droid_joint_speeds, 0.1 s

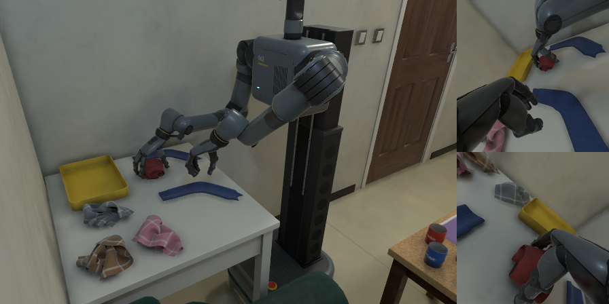R joints -2 18 -18 109 2 -66 24, 532 -223 807, 1 0 -100, 100 0 1, 96, tips 17 -13 122, 29 102 125, 6 107 125, -18 107 121. L joints 89 62 -122 133 12 -37 90, 428 31 898, 2 0 -100, -73 69 -1, 28, tips 17 -24 123, 26 -69 125, 6 -69 125, -15 -70 121. Torso joints 685. Base. Camera 859 927 1477, -45 -77 -46, -86 51 0

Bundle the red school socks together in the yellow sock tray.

[-0.02, -0.01, -0.01, -0.07, -0.02, 0.08, 0.00, 0.00, 0.000, 0.000, 0.000, 0.000, 0.000, 0.000, 0.000, 0.000, 0.000, 0.000, 0.000, 0.000, 0.00, 0.00, 0.00, 0.00, 0.00, 0.00, 0.00, 0.70, 0.000, 0.000, 0.000, 0.000, 0.000, 0.000, 0.000, 0.000, 0.000, 0.000, 0.000, 0.000, 0.000, 0.000, 0.000, 0.00]
